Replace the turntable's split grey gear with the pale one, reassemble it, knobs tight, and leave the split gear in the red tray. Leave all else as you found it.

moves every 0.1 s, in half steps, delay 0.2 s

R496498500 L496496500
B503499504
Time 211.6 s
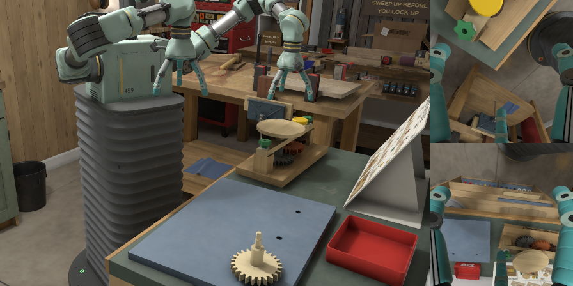C521 R476576570500600500580500559142t500418647i571541647m429541647e420536532 L567591623500600500419500441142t500582647i571459647m429459647e540514687

B510497513
B519494526
B529492539
L502500494 B538490550
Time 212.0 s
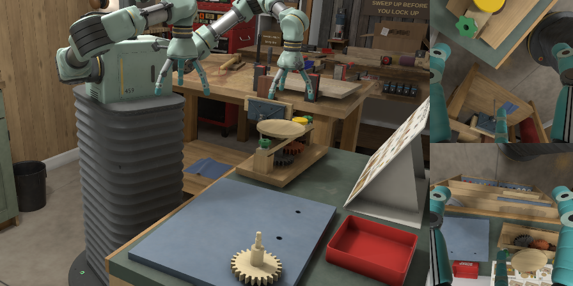C521 R479576569500600500578500562142t500418647i571541647m429541647e425536528 L568590626500600500422500438142t500582647i571459647m429459647e540514687

B544488559
B548487566
B551487569
B552487570
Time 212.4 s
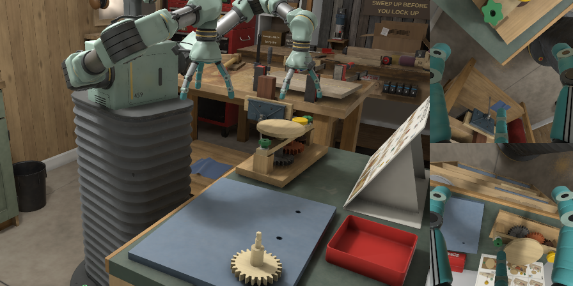C521 R500577562500600500567500575142t500418647i571541647m429541647e453536513 L578591633500600500434500425142t500582647i571459647m429459647e539514689

B551487568
B547488564
B542489556
B535490547
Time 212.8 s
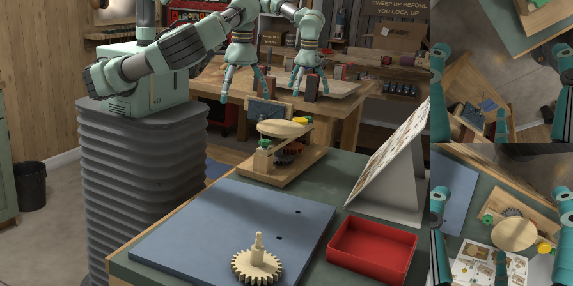C521 R525577560500600500550500587142t500418647i571541647m429541647e489536503 L587591645500600500450500413142t500582647i571459647m429459647e537514693

B526492535
R492496502 B516495523
hold
hold
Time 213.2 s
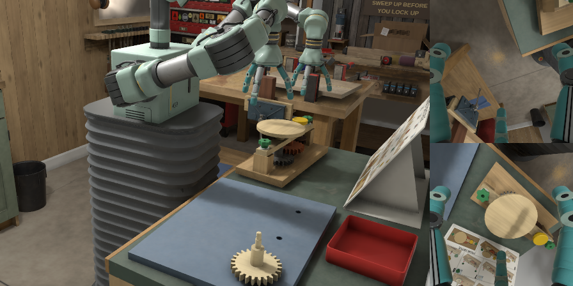C521 R539577560499600500540500592142t500418647i571541647m429541647e509536500 L591591652500600500460500408142t500582647i571459647m429459647e535514694

hold
hold
hold
hold
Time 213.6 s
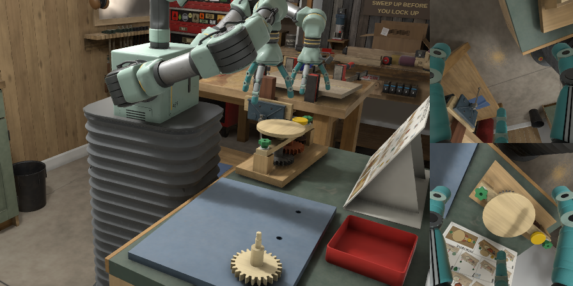C521 R538576561500600500540500592142t500418647i571541647m429541647e509536500 L590590653500600500460500408142t500582647i571459647m429459647e535514694

hold
hold
hold
hold
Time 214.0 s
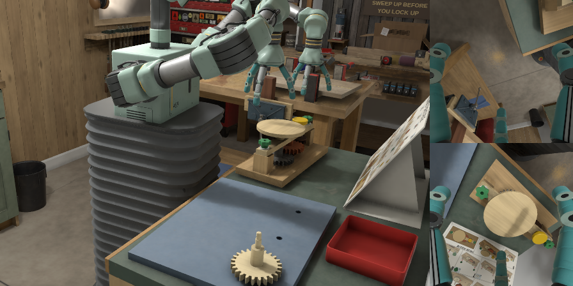C521 R539577561500600500540500592142t500418647i571541647m429541647e509536500 L591591652500600500460500408142t500582647i571459647m429459647e536514694

hold
hold
L498472498
L496446498
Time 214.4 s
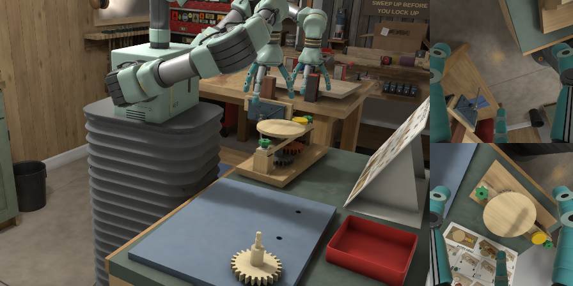C521 R539576561500600500540500592142t500418647i571541647m429541647e509536500 L591591653500600500460500408142t500582647i571459647m429459647e536514694

L496428500
L496430500
L496450498
L496472498
